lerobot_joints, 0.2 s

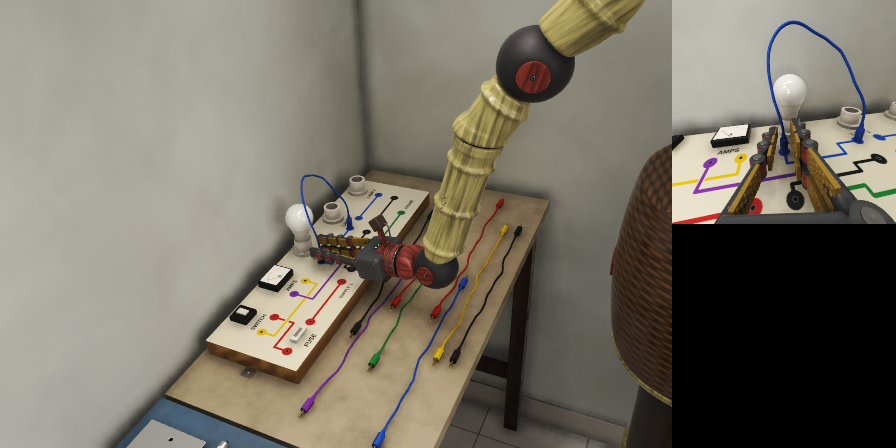R joints -11 47 79 38 -158 64 -6, 761 52 72, 97 -15 -21, -15 -99 0, 20. Torso joints 403. Base. Camera 145 1004 878, 43 -71 -55, -88 -46 -9
{"j1.pos": -11.4, "j2.pos": 47.1, "j3.pos": 79.4, "j4.pos": 38.3, "j5.pos": -157.9, "j6.pos": 64.1, "j7.pos": -5.8, "grip.pos": 15, "t1.pos": 403.4, "forward.pos": 0.0, "left.pos": 0.0, "turn_left.pos": 0.0}

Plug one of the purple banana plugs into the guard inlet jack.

{"j1.pos": -12.7, "j2.pos": 43.1, "j3.pos": 82.2, "j4.pos": 41.5, "j5.pos": -156.2, "j6.pos": 65.4, "j7.pos": -3.5, "grip.pos": 19, "t1.pos": 403.5, "forward.pos": 0.1, "left.pos": 0.0, "turn_left.pos": 0.0}
